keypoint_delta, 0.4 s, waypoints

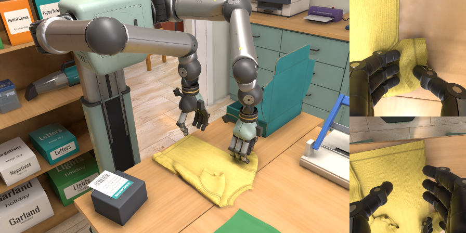R 21 629 934, 0 100 0, 76 0 65, 45, tips 0 -32 145, 23 31 147, 0 30 147, -23 31 147. L 198 688 840, -2 100 -1, 71 2 70, 19, tips 0 17 142, 23 -20 145, 0 -20 145, -23 -19 145. Base. Camera 706, -4 52 85, 100 7 0

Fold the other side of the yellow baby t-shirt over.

R500500500t500500500i500500500m500500500r500500500 L497503498489500490511500512t500491498i500508499m500506499r500508499 B500500500
